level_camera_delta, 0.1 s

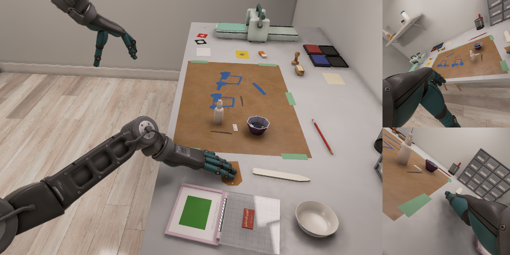R 23 618 581, 19 98 1, 98 -19 3, 30, tips 56 104 74, 27 143 97, 4 154 101, -18 145 98. L -222 389 852, 0 100 0, -86 0 -52, 96, tips 15 12 123, 21 -106 124, 4 -106 125, -13 -107 122. Base. Camera 1336, 1 60 80, 100 -2 0

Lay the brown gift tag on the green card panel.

R493501501500500500499t501500500i500500500m500498502r500500500 L500500500
